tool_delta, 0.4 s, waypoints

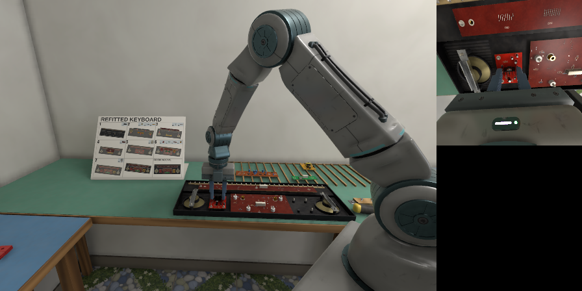R 1 406 674, -1 100 0, 100 1 -4, 31. Base. Camera 445, 0 30 95, 100 -1 0

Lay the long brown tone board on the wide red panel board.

R526518465500500520500 B500500500
